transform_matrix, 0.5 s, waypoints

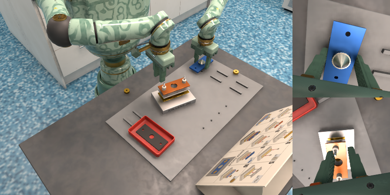R 489 -38 1034, 0 1 -100, -100 1 0, 26. L 420 250 907, 0 1 -100, 98 19 0, 50. Base. Camera 1038 -434 1668, -57 35 -74, 54 84 -2
right matrix: -0.012 -1.000 0.003 0.489 -1.000 0.012 0.010 -0.038 -0.010 -0.003 -1.000 1.034; gripper: 0.026
left matrix: -0.187 0.982 -0.002 0.420 0.982 0.187 0.013 0.250 0.013 0.000 -1.000 0.907; gripper: 0.050
base: 0.000 0.000 0.000

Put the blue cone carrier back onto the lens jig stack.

right matrix: 0.368 -0.930 -0.002 0.441 -0.930 -0.368 0.010 -0.069 -0.010 -0.002 -1.000 1.033; gripper: 0.035
left matrix: -0.105 0.994 0.006 0.434 0.994 0.105 0.011 0.215 0.010 0.007 -1.000 0.991; gripper: 0.042
